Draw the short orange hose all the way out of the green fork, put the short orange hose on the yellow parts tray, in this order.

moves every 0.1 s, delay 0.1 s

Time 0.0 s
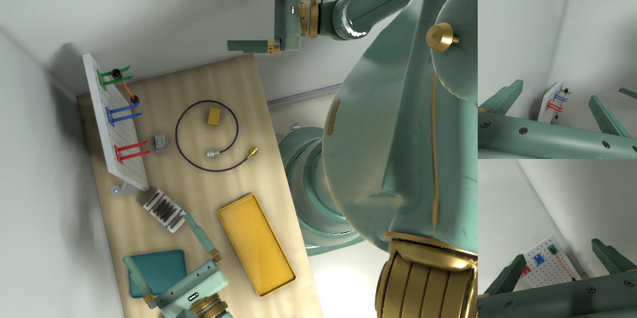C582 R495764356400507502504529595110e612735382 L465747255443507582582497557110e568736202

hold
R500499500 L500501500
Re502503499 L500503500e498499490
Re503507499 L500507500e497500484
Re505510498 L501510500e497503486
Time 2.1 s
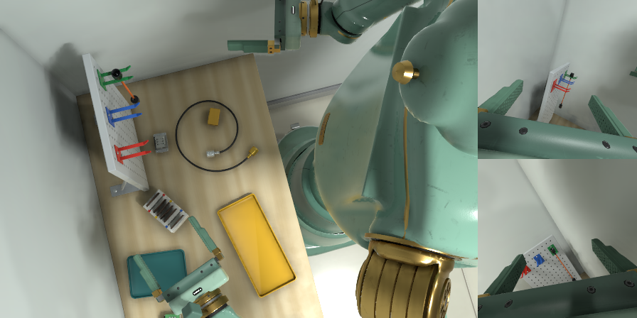C582 R495764356400507502504529595110e615757387 L465772255443507582582497557110e564753188

hold
R501501500 L499500503501498499500
L497500507503495498500
R502502500 L495501514505490497500
R503502500 L494502520506487496500
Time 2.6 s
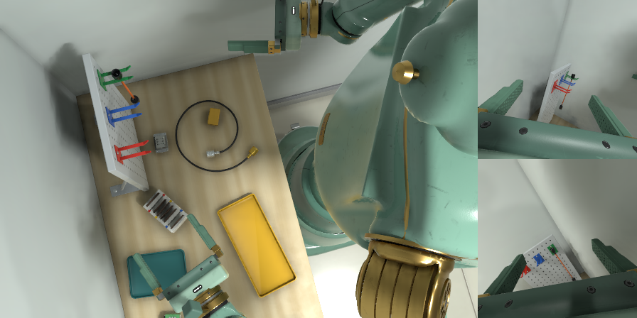C582 R496764356400507502504529596110e615756387 L464772257440506580580494560110e564754190

R504503500 L493501524507485494500
R504504500 L492501526508484492500
R505504500 L492500528508485491500
R505504500 L492500529507486491500
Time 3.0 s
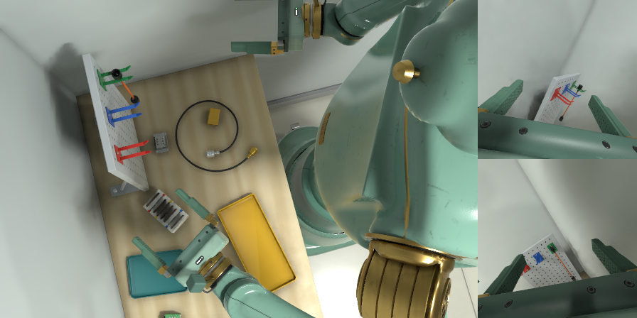C582 R497766356400507502504529595110e617756386 L460772267425504566564480574110e565759197

R505505500 L492500530506486489500
R506506500 L492501532506487487500e463507511
R507506500 L492503535505488486500e471514528
R508506500 L492501540503489485500e472516537
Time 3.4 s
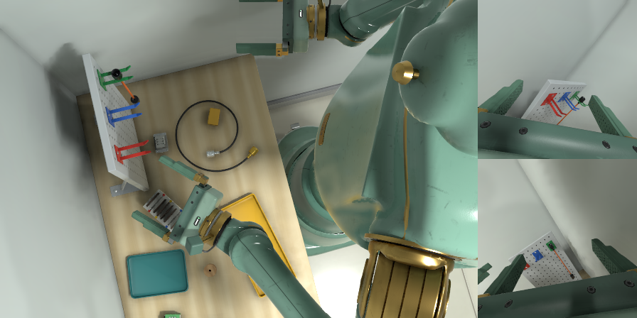C582 R499768356400507502504529596110e620755384 L456772281413510549543463583110e551761198

R508506500 L492500542501491483500e470514543
R507506500 L492501542499494481500e470511547
R507507500 L493501542497496481500e469507550
R507506500 L494501542495497482485e468501551
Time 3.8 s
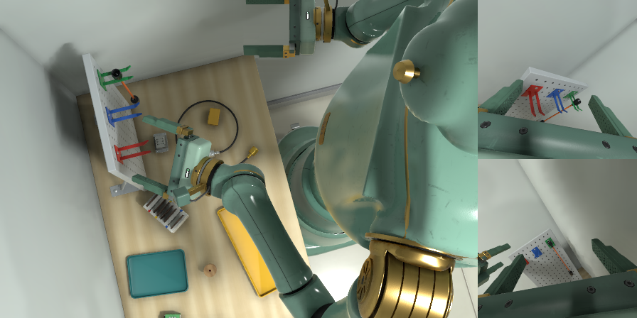C582 R503771356400507502504529595110e623754383 L452773299412531537520453586110e538768217

R507506500 L494501540492499483500
R507506500 L494501538491500483485
R507506499 L494502535490501483500
R506506499 L494502532488502485485
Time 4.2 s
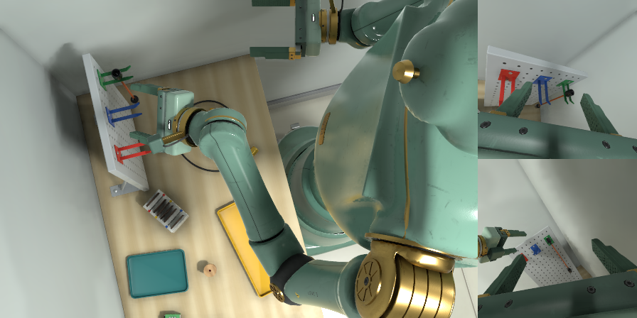C582 R506774356400507502504529596110e625752383 L449773317423556531506459591080e523766239

R506505500 L494504529487503486500
R506505500 L494505526487503487485
R505504500 L493507523486503488500e475471535
R504503500 L492510520486504489500e478470534
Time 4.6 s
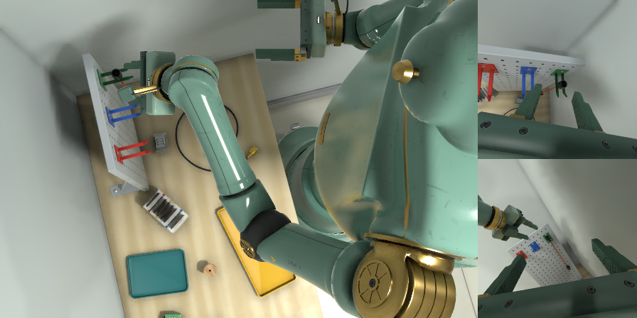C582 R509776356400507502504529595110e627751384 L445776332440578518502479598050e508753261

R504503499 L492512514487504490500
R503503499 L494512508489503492500
R502502499 L496509503492502495500
R502501500 L498506500495501497500
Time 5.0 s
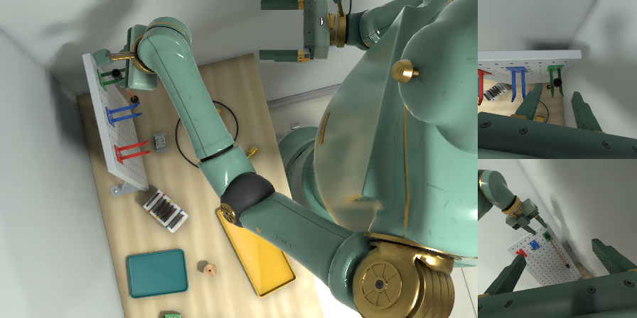C582 R510778356400507502504529596110e627750385 L442781337452588506505496600050e503744271

hold
hold
hold
L497504500500501500500
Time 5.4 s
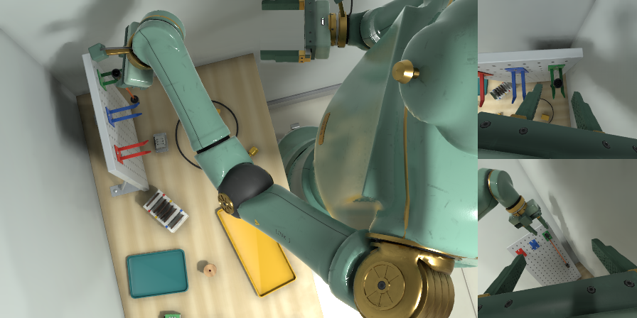C582 R511778356400507502504529595110e627750385 L442782337455589503506500600050e503742273

L495509500
L492514500
L491516501
L492514501
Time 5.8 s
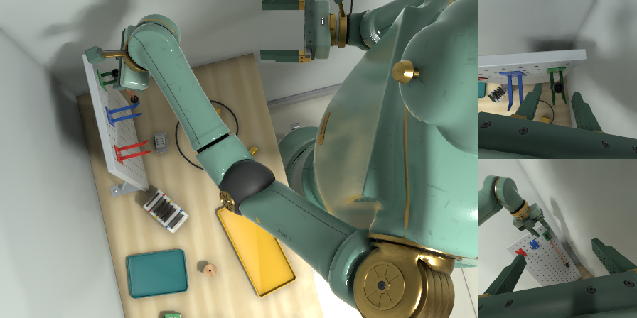C582 R511778356400507502504529595110e627750385 L439787337455589503506500600050e503742275

L494511500
L496507500
L498504500
L499502500
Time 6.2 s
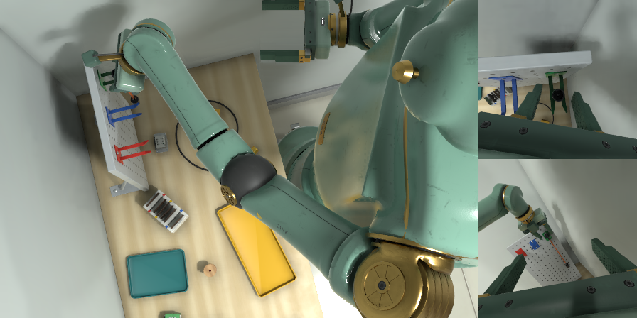C582 R511778356400507502504529595110e627750385 L436792338455589503507500600050e504740277

hold
hold
L500499500500500500460
L500499500500500500460
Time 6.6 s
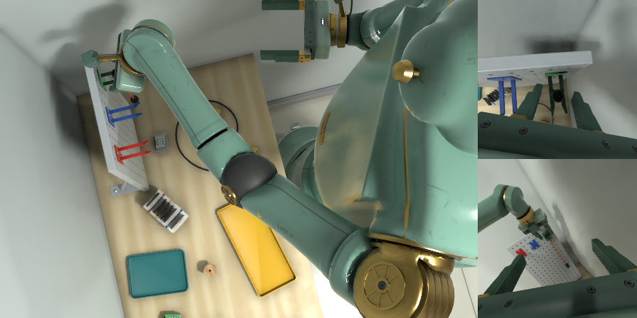C582 R511778356400507502504529595110e627750385 L436792338455589503507500600045e504740277

L500499500500500500471
hold
hold
hold
hold
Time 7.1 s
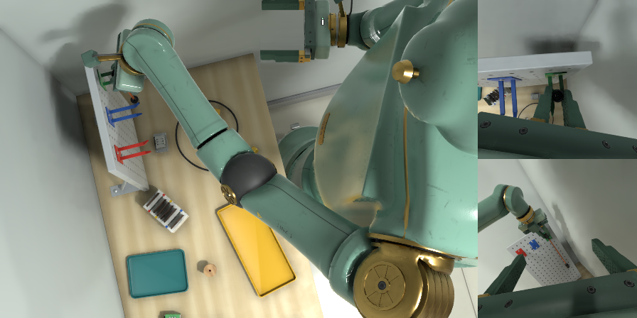C582 R511778356400507502504529595110e627750385 L436792338455589503507500600018e504740278

L502497500
L503494500
L506492501
L510491502
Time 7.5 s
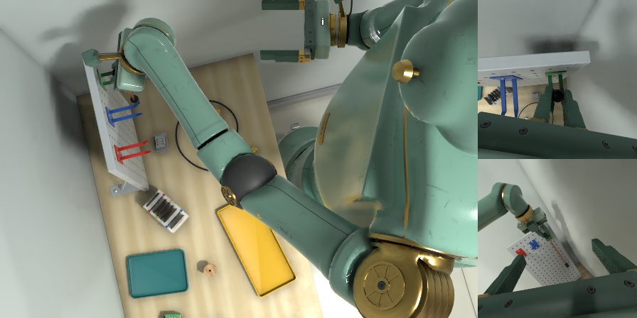C582 R511778356400507502504529595110e627750385 L437790338455589503507500600018e504740277

L515493503
L519496504500499500500e503506496
L523498503502496500500
L527500501504492499500
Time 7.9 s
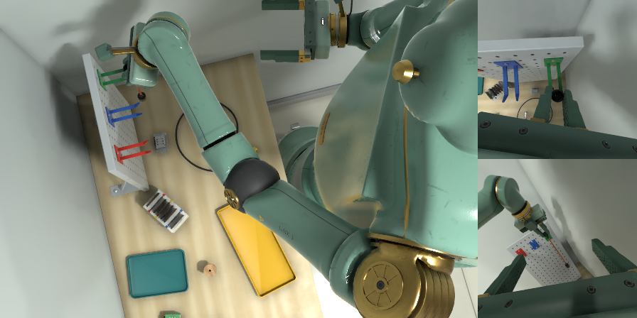C582 R511778356400507502504529595110e627750385 L444788340454589503505499600018e505743275

L531501497506488498500
L534501493508485498500
L536503488508484498500e515520483
L535505484508483498500e515520480
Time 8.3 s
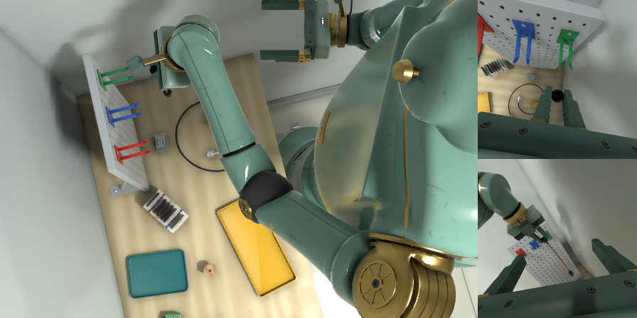C582 R511778356400507502504529595110e627750385 L458788338456589504486488598018e511751271

L533508479508483498500e518522478
L532511474508483498500e521522474
L530512468508483498500
L528513464508483498500
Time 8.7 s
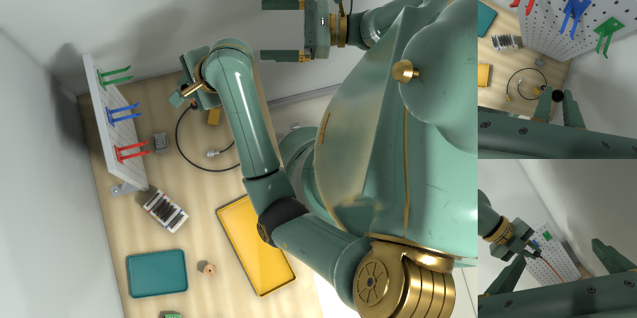C582 R511778356400507502504529595110e627750385 L473792328456590505462476589018e520760261

L526513462507483498500
L525513461507482498500e528515466
L524514460508482498500e530512464
L523514460508483498500
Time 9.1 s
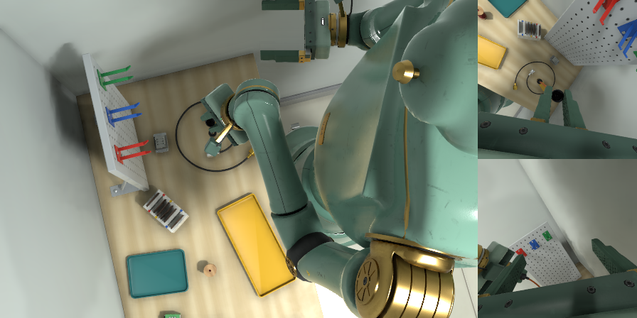C582 R511778356400507502504529595110e627750385 L485798312458590506440467573018e533769246

L523513460507483498500
L523513460507483498500
L523513460507483498500
L522513461507482498500e536494464
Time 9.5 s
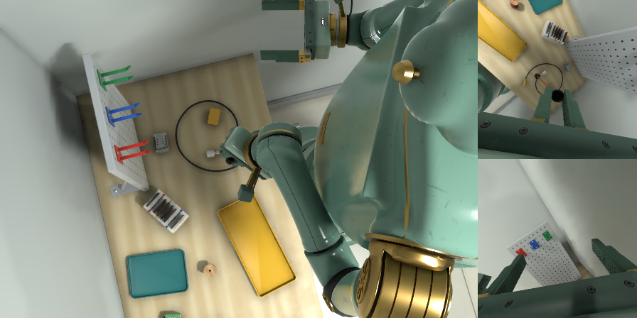C582 R511778356400507502504529595110e627750385 L496803295459591506422462550018e549771231

L520513463507482498500e533491467
L519513467508483497500
L517513472508483497500
L514512477507483498500
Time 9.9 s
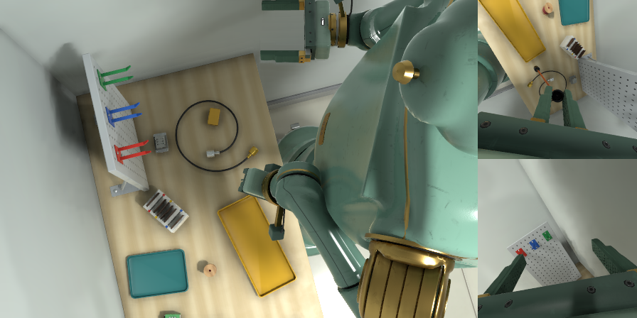C582 R511778356400507502504529596110e627750385 L506810278461592507410461519018e568766215

L512512482507483498500
L510511485507483498500
L508510490507483498500
L507510494507483498500e515496503
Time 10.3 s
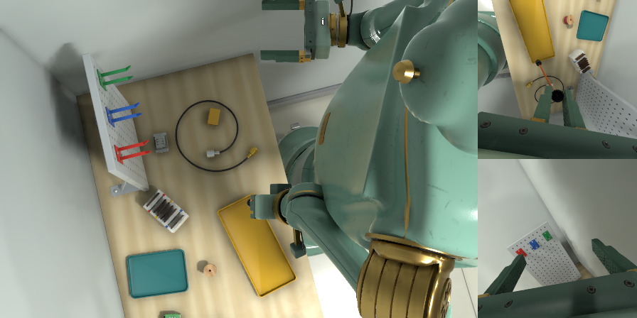C582 R511778356400507502504529595110e627750385 L510815271462592507407462494018e577763212

L505510498507483498500
L503509500507483498500
L503509501507483497500
L504509502507483497500
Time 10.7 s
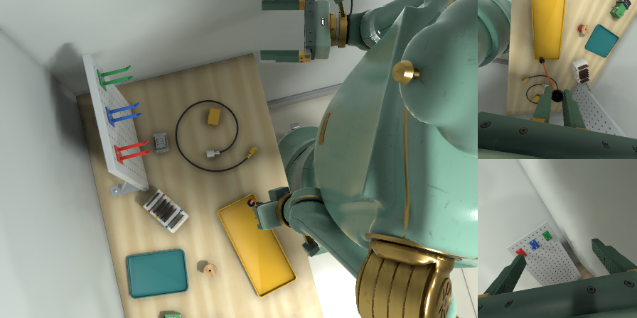C582 R511778356400507502504529596110e627750385 L512819271463593508412468466018e583762215

L503508502506484498500
L502508501505485498500
L502506501504488498500
L501503501503493499500
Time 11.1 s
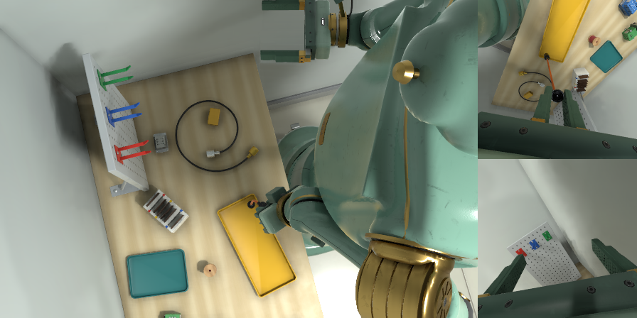C582 R511778356400507502504529595110e627750385 L513823271465593508422475443018e588761222

L501501500502497500500
hold
hold
L500499500
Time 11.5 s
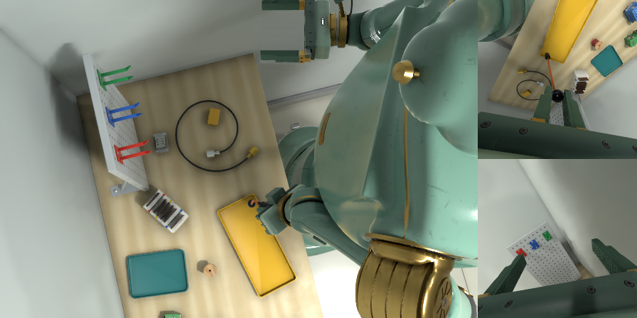C582 R511778356400507502504529595110e627750385 L513824271465593508424477439018e590761224

hold
hold
hold
L499505500e496502499
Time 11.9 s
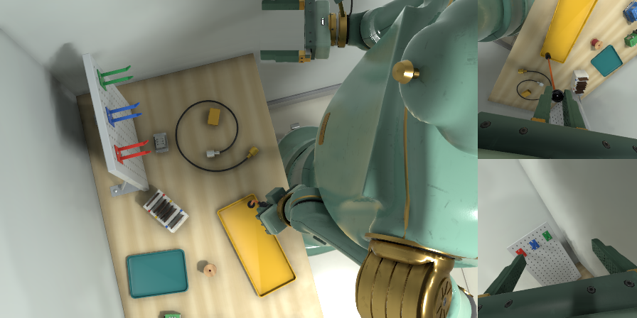C582 R511778356400507502504529595110e627750385 L513824272465593508424477439018e590761224

L498512500e495502499
L498519498e495502500
L500523495e497501499
L506519487500499501500e503497492
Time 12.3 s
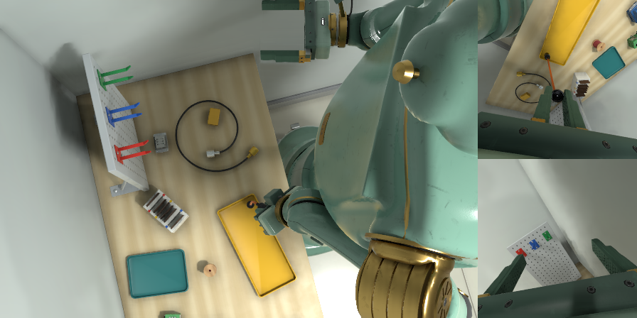C582 R511778356400507502504529595110e627750385 L513830271465593508424477439018e588761223

L511513479
L512511472500500501500
L511512466501500501500
L508516462501500502500
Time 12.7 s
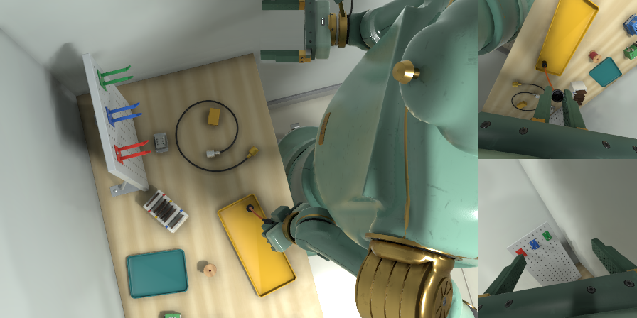C582 R511778356400507502504529595110e627750385 L517837261464593508425476439018e591759218

L506519459
L504524459500500502500
L503528461500500502500
L504532466500500502500
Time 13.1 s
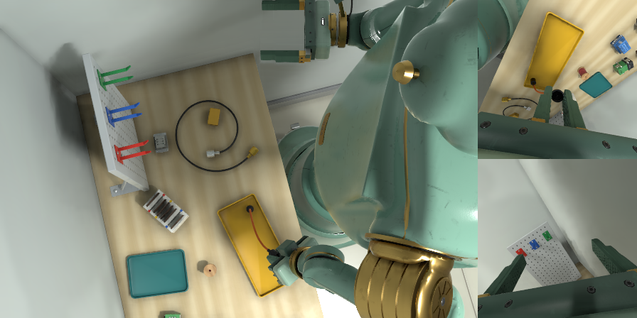C582 R511778356400507502504529596110e627750385 L520847243461592509426474438018e592754208

L504536471500500502500e487505494
L506540479501500502500e484510502
L507543486e484514513
L507541494500500501500e485517523
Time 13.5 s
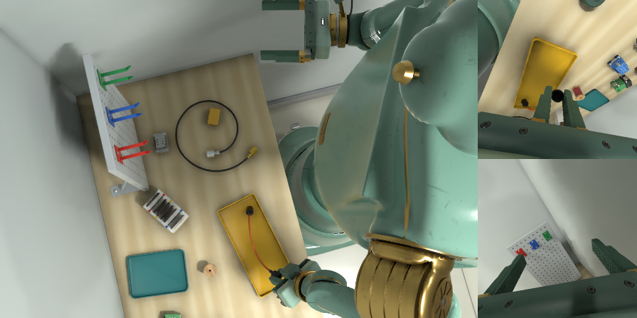C582 R511778356400507502504529596110e627750385 L522864232458590510426472438018e587756206

L506537500500500501500
L506529504500500501500
L504522506
L503515505
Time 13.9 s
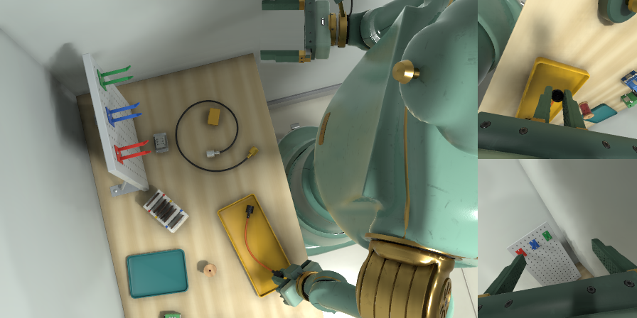C582 R511778356400507502504529595110e627750385 L524880233456589510427471438018e578765219

L502509504500500500500
hold
hold
L500500499
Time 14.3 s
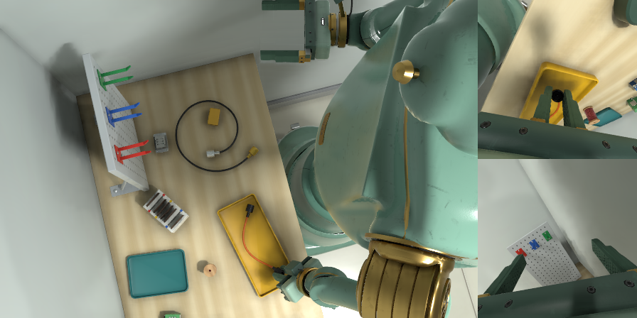C582 R511778356400507502504529595110e627750385 L525883234456589510427471438018e576766222

hold
hold
L500500500500500500512
hold
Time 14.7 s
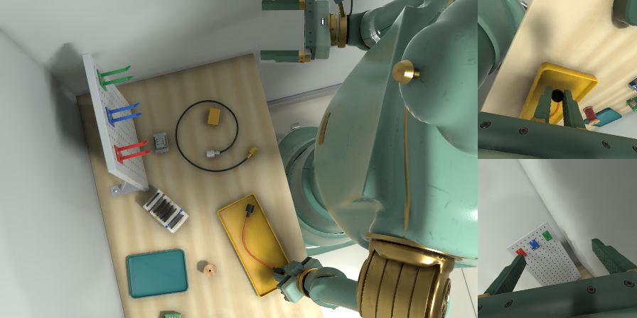C582 R511778356400507502504529595110e627750385 L525883234456589510427471438023e576766222

L500498500
L501494500
L503487499
L506475499
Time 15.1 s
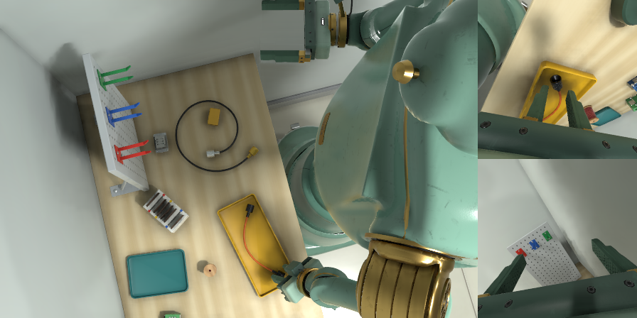C582 R511778356400507502504529595110e627750385 L525881234456589510427471438030e577766221

L509463499
L510457498
L510457498
L508466499
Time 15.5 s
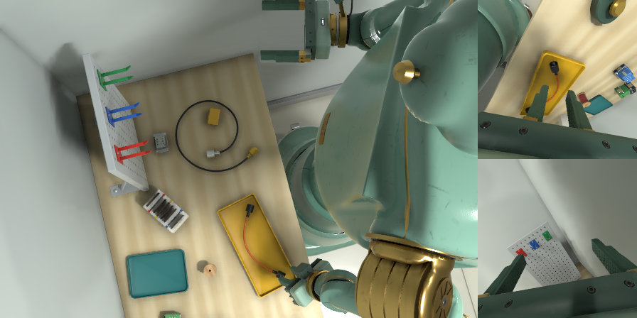C582 R511778356400507502504529596110e627750385 L529864233456589510427471438030e590757212

L504477499
L501488499
hold
L500499500
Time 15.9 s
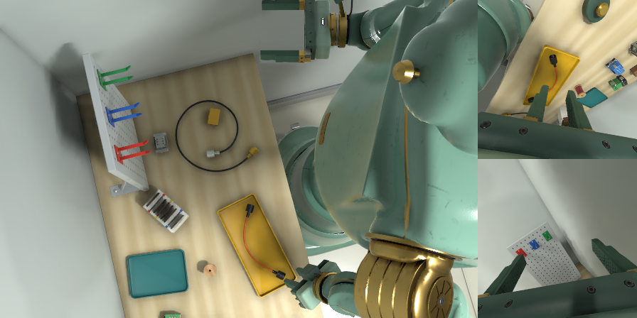C582 R511778356400507502504529596110e627750385 L531856232456589510427471438030e596750207

hold
hold
hold
hold
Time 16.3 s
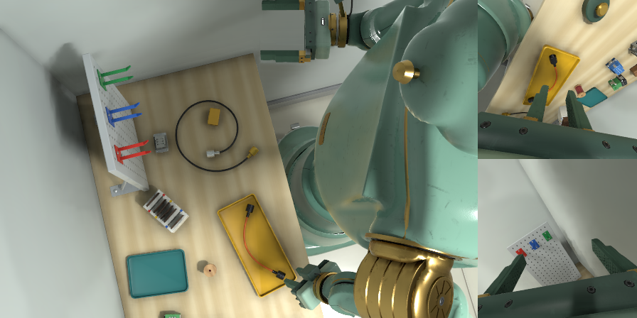C582 R511778356400507502504529595110e627750385 L531856232456589510427471438030e597750207

hold
hold
L500500500
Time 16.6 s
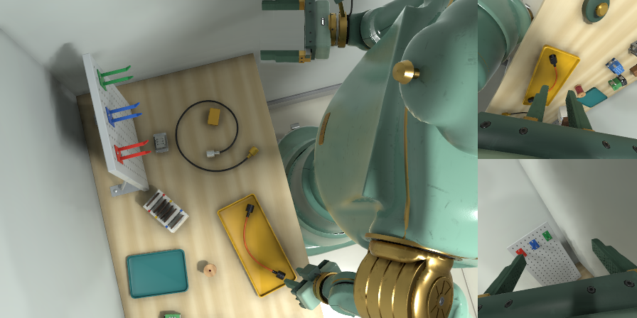C582 R511778356400507502504529595110e627750385 L531856232456589510427471438030e597750207

done
